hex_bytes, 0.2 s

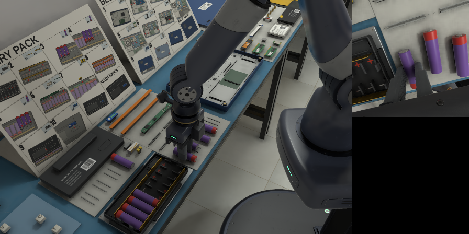R 18 666 590, 0 100 0, 51 0 86, 17. Camera 687, -1 68 74, 100 1 0

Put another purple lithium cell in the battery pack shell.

8047EE798800800800FFF
